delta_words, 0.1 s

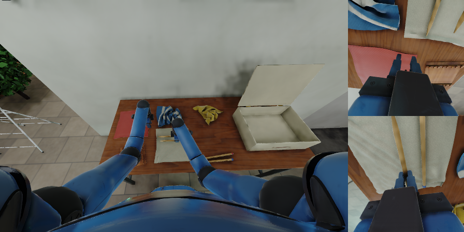R 24 815 380, 0 100 0, -5 0 100, 11. L -193 772 490, 0 100 1, 4 1 -100, 27. Base. Camera 874, 0 80 60, 100 0 0

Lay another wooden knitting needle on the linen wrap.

R left 21 down 18 away 2 tipaway 0 close 3 L right 0
